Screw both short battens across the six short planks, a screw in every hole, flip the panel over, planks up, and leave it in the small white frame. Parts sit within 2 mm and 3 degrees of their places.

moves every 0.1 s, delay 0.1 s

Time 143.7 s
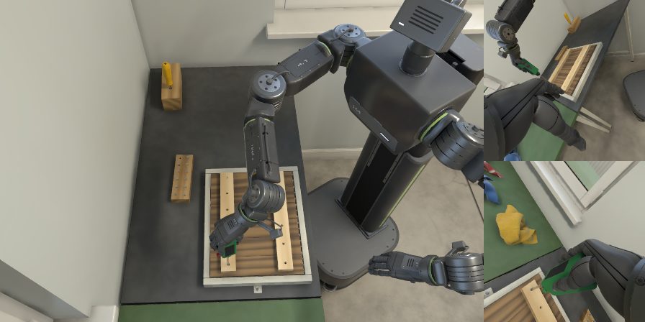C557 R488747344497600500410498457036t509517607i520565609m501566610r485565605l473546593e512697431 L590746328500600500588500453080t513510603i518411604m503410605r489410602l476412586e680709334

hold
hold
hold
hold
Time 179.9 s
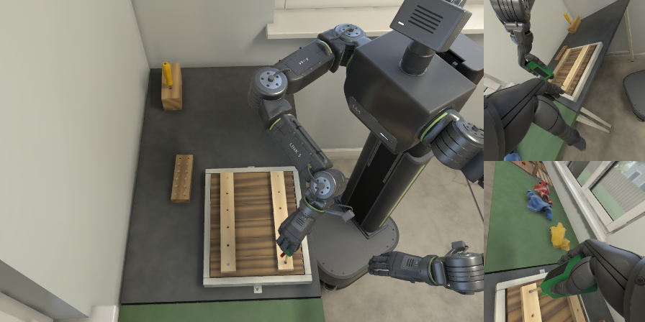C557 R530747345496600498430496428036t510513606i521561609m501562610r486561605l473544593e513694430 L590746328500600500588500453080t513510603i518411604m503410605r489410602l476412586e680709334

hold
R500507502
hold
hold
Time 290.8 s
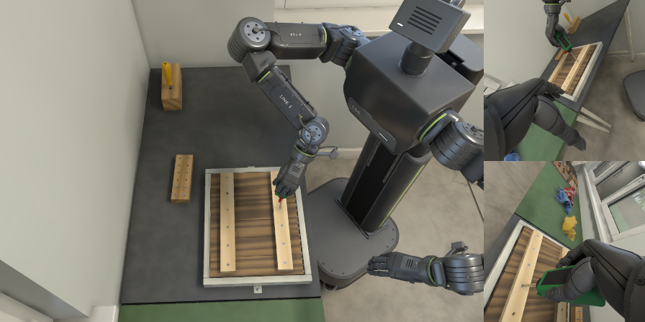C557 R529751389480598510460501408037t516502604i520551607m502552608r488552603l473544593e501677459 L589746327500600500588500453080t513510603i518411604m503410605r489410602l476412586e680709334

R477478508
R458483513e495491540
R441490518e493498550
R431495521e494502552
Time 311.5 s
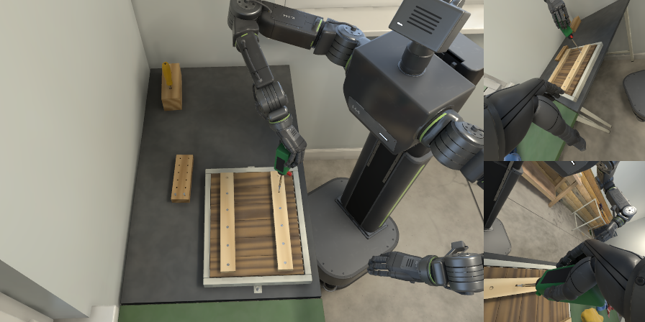C557 R531743409486597481583501444037t518502604i520551608m502552608r488551603l473544593e498686498 L589746328500600500588500453080t513510603i518411604m503410605r489410602l476412586e680709334

hold
R500502500500500500500
R499505500
R499509500
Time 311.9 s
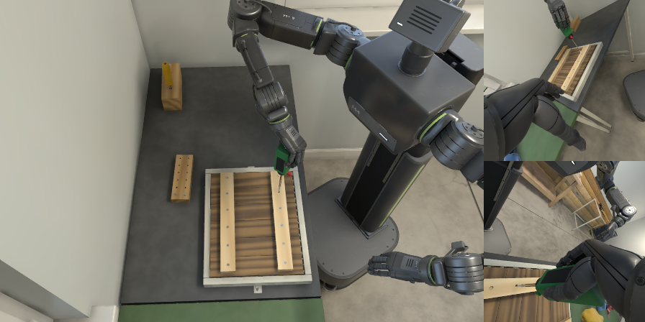C557 R531743409486597481583501444037t518502604i520551608m502552608r488551603l473544593e498686498 L589746328500600500588500453080t513510603i518411604m503410605r489410602l476412586e680709334

R500511501
R501512502
R502511503e499503498
R502510503500500500500e499503498
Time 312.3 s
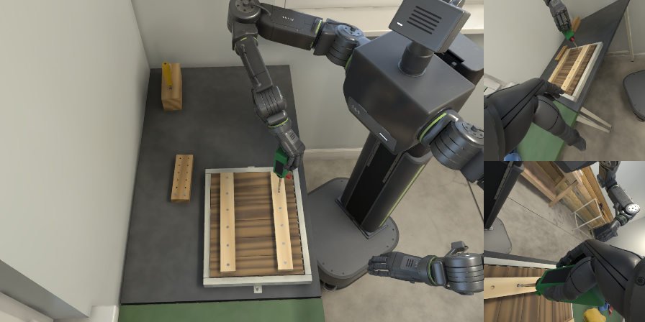C557 R531747409486597481583501444037t518502604i520551608m502552608r488551603l473544593e498687498 L589746327500600500588500453080t513510603i518411604m503410605r489410602l476412586e680709334

R501509502e499501498
R500508502
R499507501
R499508501
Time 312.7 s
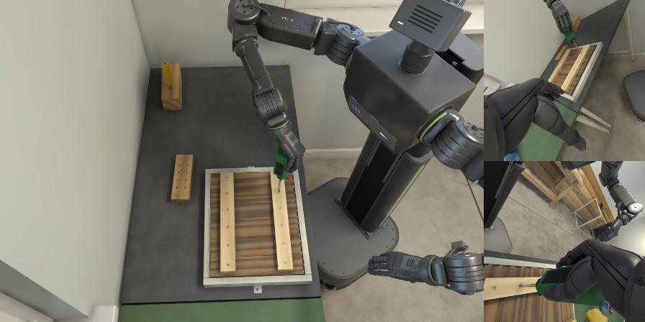C557 R531749409486597481583501444037t518502604i520551608m502552608r488551603l473544593e498688497 L590746328500600500588500453080t513510603i518411604m503410605r489410602l476412586e680709335

R498508501
R498509501
R498509501
R498510501
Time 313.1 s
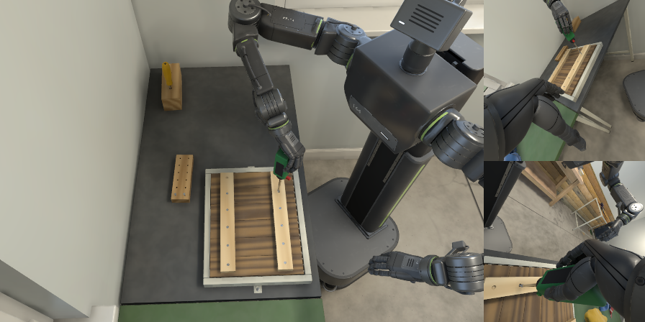C557 R531749409486597481583501444037t517502604i520551608m502552608r488551603l472544592e498688497 L590746328500600500588500453080t513510603i518411604m503410605r489410602l476412586e680709334

hold
R498510501501500499500
hold
hold
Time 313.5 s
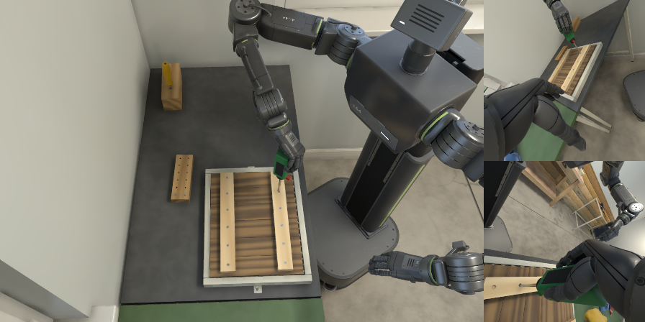C557 R531749409485597481583501444037t517502604i520551607m502551608r488551603l472544592e498688497 L590746328500600500588500453080t513510603i518411604m503410605r489410602l476412586e680709334

hold
hold
hold
hold
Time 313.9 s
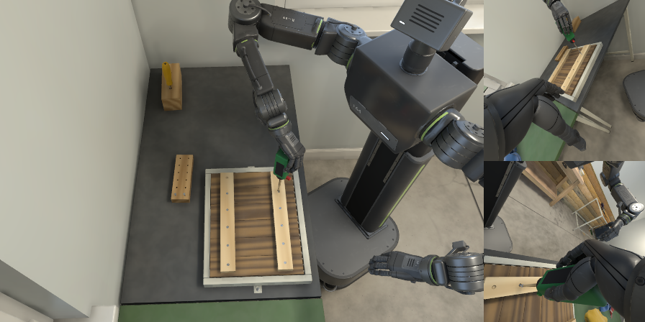C557 R531749409485597481583502444037t517502604i520551607m502552608r488551603l472544593e497688497 L590746328500600500588500453080t513510603i518411604m503410605r489410602l476412586e680709334

hold
hold
hold
hold
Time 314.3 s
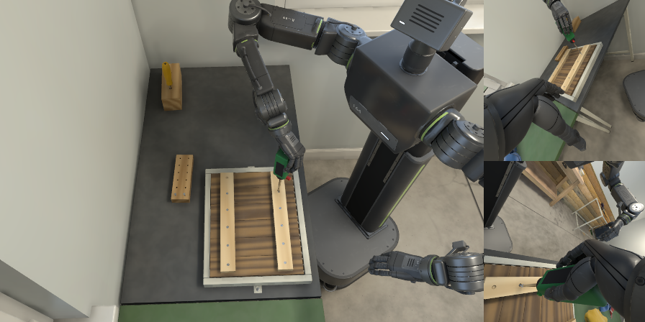C557 R531749409485597481583502444037t517502604i520551607m502552608r488551603l472544593e497688497 L590746328500600500588500453080t513510603i518411604m503410605r489410602l476412586e680709334

hold
hold
hold
hold
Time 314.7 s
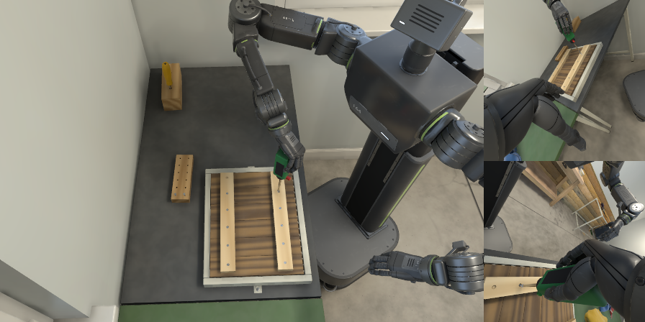C557 R531749409485597481583502444037t517502604i520551607m502552608r488551603l472544593e497688497 L590746328500600500588500453080t513510603i518411604m503410605r489410602l476412586e680709334

hold
hold
hold
hold
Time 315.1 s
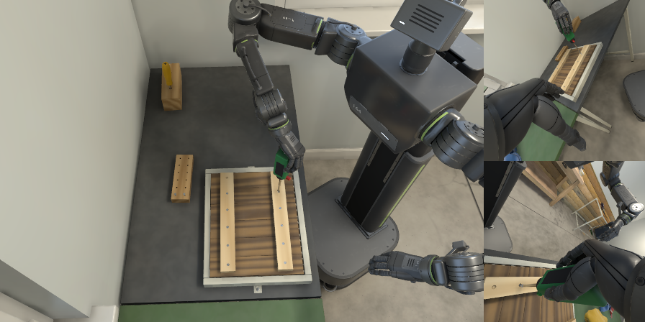C557 R531749409486597481583502444037t517502604i520551607m502552608r488551603l472544593e497688497 L590746328500600500588500453080t513510603i518411604m503410605r489410602l476412586e680709334

hold
hold
hold
hold
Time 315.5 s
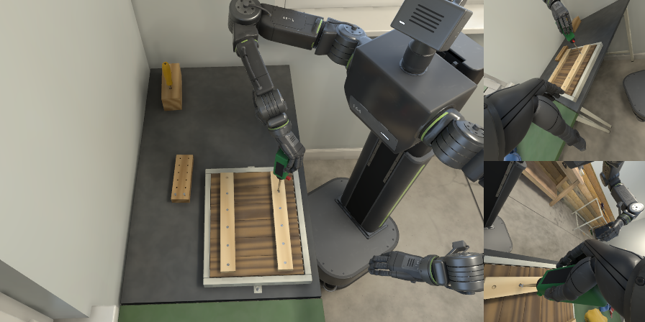C557 R531749409486597481583501444037t517502604i520551607m502551608r488551603l472544593e497688497 L590746328500600500588500453080t513510603i518411604m503410605r489410602l476412586e680709334

hold
hold
hold
hold
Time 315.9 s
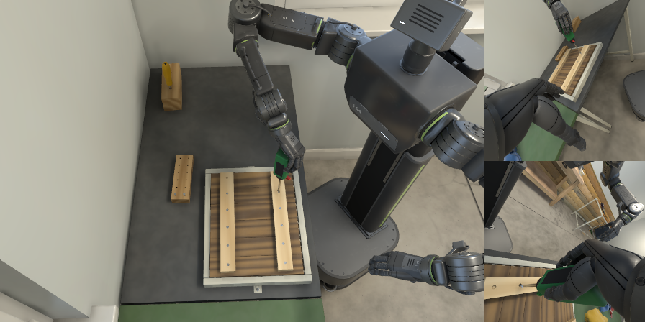C557 R531749409486597481583501444037t517502604i520551607m502551608r488551603l472544593e497688497 L590746328500600500588500453080t513510603i518411604m503410605r489410602l476412586e680709334

hold
hold
hold
hold
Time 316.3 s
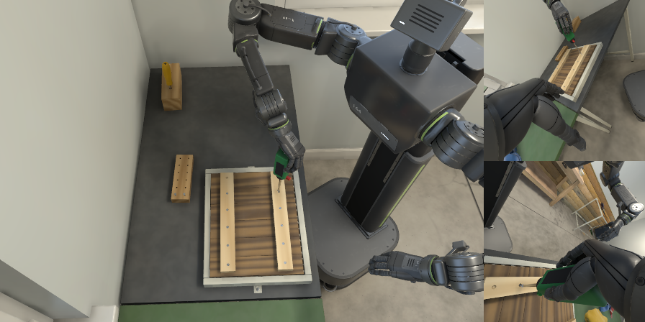C557 R531750409486597481583501444037t517502604i520551607m502551608r488551603l472544593e497688497 L590746328500600500588500453080t513510603i518411604m503410605r489410602l476412586e680709334

hold
hold
hold
hold
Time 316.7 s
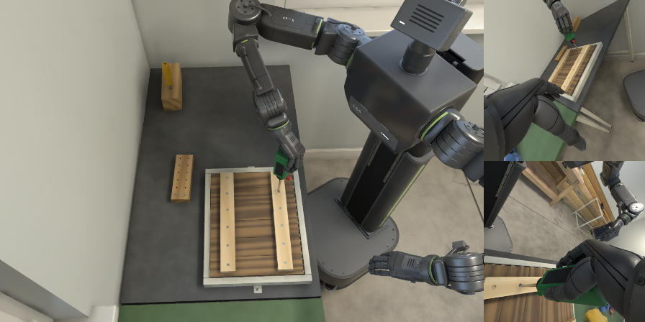C557 R531750409486597481583501444037t517502604i520551607m502551608r488551603l472544593e497688497 L590746328500600500588500453080t513510603i518411604m503410605r489410602l476412586e680709334

R496509499
R495509497
R494509495
R494509495
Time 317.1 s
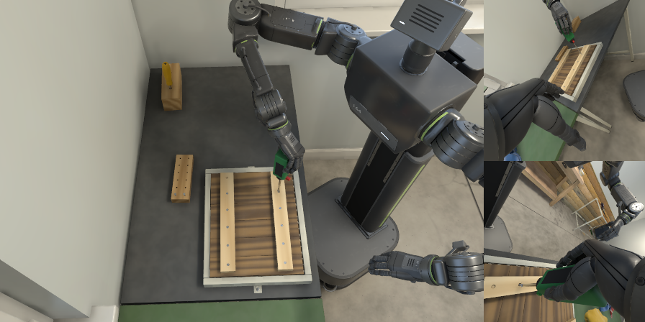C557 R531749408486597481583501444037t517502604i520551607m502551608r488551603l472544593e497688497 L590746328500600500588500453080t513510603i518411604m503410605r489410602l476412586e680709334

R498509495
R503509497
R507509500
R508509504
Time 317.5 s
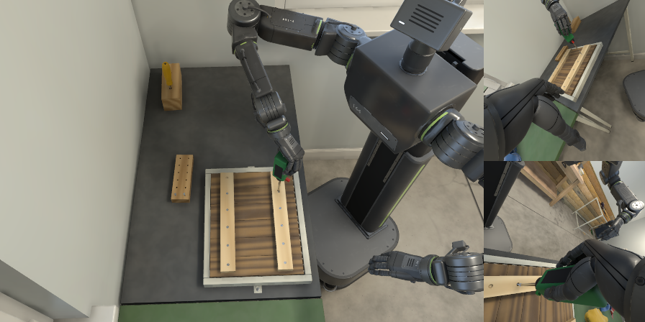C557 R531750407486597482583502444037t518502604i520551607m502551608r488551603l472545593e497688495 L590746328500600500588500453080t513510603i518411604m503410605r489410602l476412586e680709334

R507509508
R504509510
R500508512
R495508512
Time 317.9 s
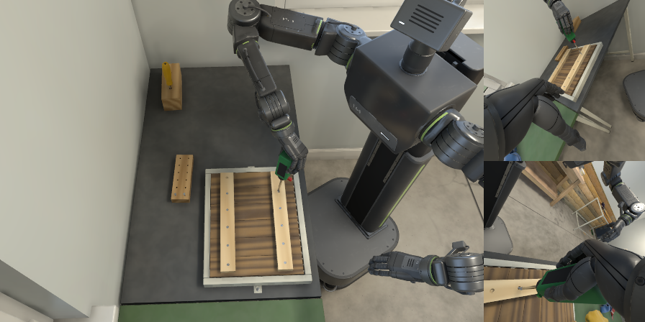C557 R533750409485597481583502444037t517502604i520551607m502551608r488551603l472544593e497688496 L590746328500600500588500453080t513510603i518411604m503410605r489410602l476412586e680709334

R491508510
R489508508
R488508504
R488508500
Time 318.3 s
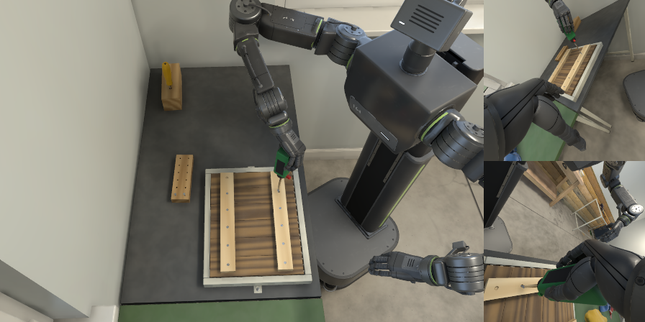C557 R531750411486597480583500444036t517503604i520551608m501552608r488551603l472544593e498689500 L590746328500600500588501453080t513510603i518411604m503410605r489410602l476412586e680709334

R489508495e498499490
R492508492e497498486
R496508491
R499509492
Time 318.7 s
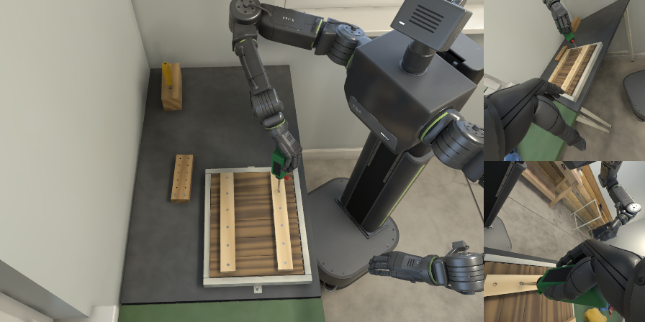C557 R529750409487597480583500444036t519503604i521552608m501552608r488551603l472544593e498689499 L590746328500600500588500453080t513510603i518411604m503410605r489410602l476412586e680709334

R501509496t499514498
R502509501t498515498
R503509505t498516498
R503509506
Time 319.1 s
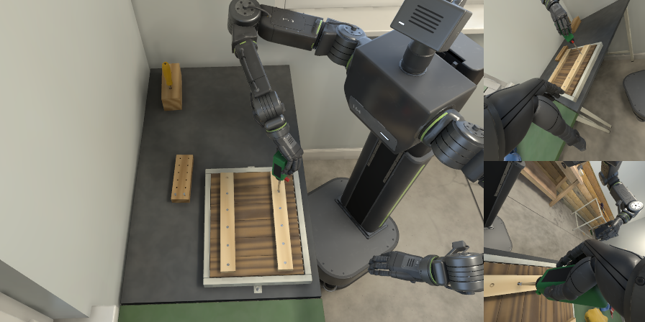C557 R530750407486597481583501444036t519503604i521552608m502552608r488551603l472545593e497688496 L590746328500600500588500453080t513510603i518411604m503410605r489410602l476412586e680709334

R502509506
R500508504t499517498
hold
hold
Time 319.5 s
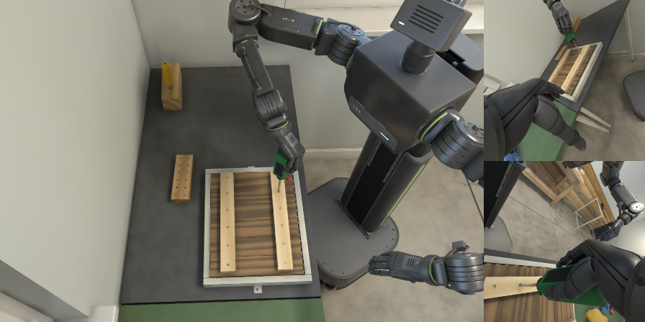C557 R531750409486597481583501444036t518503604i521552608m502552608r488551603l472545593e498688497 L590746328500600500588500453080t513510603i518411604m503410605r489410602l476412586e680709334

hold
hold
hold
hold
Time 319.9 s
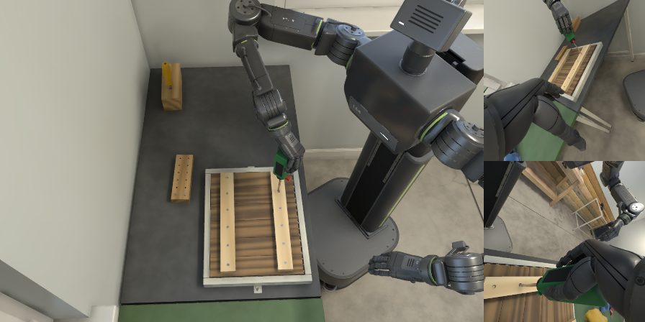C557 R531750409486597481583501444036t518503604i521552608m502552608r488551603l472545593e498688497 L590746328500600500588500453080t513510603i518411604m503410605r489410602l476412586e680709334

hold
hold
hold
hold
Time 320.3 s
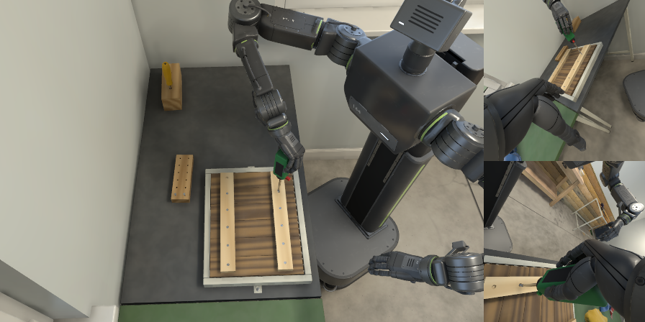C557 R531750409486597481583501444036t518503604i521552608m502552608r488551603l472545593e498688497 L590746328500600500588500453080t513510603i518411604m503410605r489410602l476412586e680709334

hold
hold
hold
hold
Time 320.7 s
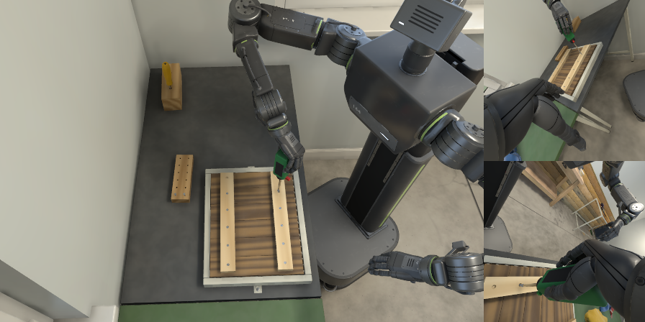C557 R531750409486597481583501444036t518503604i521552608m502552608r488551603l472545593e498688497 L590746328500600500588500453080t513510603i518411604m503410605r489410602l476412586e680709334

hold
hold
hold
hold
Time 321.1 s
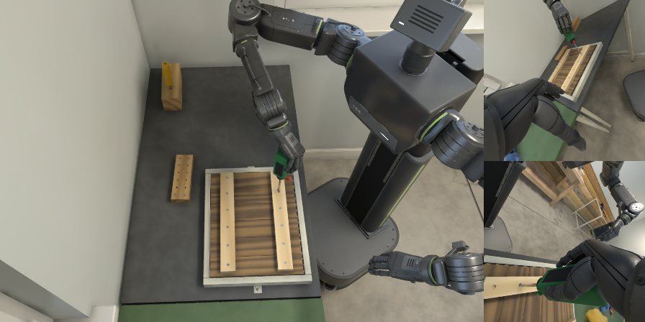C557 R531750409486597481583501444036t518503604i521552608m502552608r488551603l472545593e498688497 L590746328500600500588500453080t513510603i518411604m503410605r489410602l476412586e680709334

hold
hold
hold
R497508500
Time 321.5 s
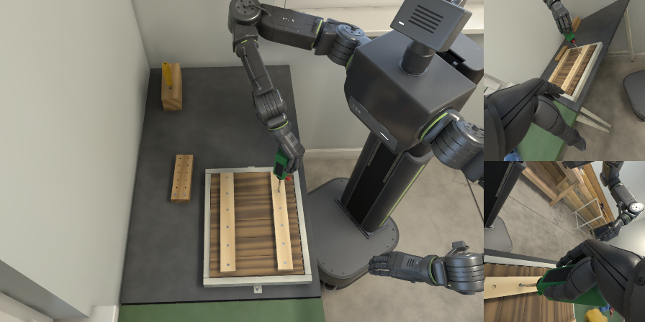C557 R531750409486597481583501444036t518503604i521552608m502552608r488551603l472545593e498688497 L590746328500600500588500453080t513510603i518411604m503410605r489410602l476412586e680709334

R495508498
R494508496
R494508495
R498508496
